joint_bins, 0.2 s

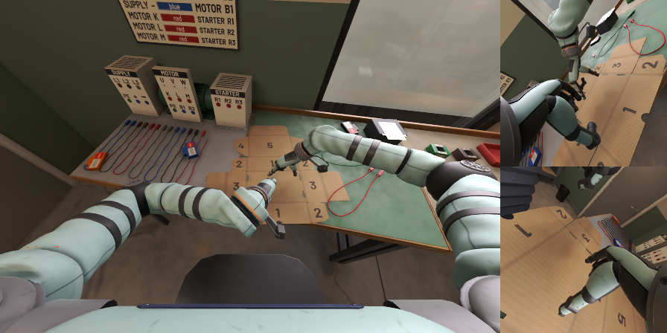R joints 58 52 -66 92 116 -61 -34, 455 -122 899, 0 -1 -100, 1 100 -1, 61, tips 13 -10 103, 13 89 104, 5 36 63. L joints 53 20 -70 130 55 -124 115, 323 -50 970, 13 -6 -99, -90 41 -14, 32, tips 13 -9 91, 13 -70 92, 5 -37 62. Torso joints 311. Base. Head 0 50. Camera 101 0 1431, 59 0 -81, 0 -100 0

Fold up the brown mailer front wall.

126 123 128 123 126 128 121 191 128 128 128 128 128 128 128 128 128 124 129 119 125 114 138 126 86 128 125 128 128 128 129 128 128 128 128 128 128 128 128 128
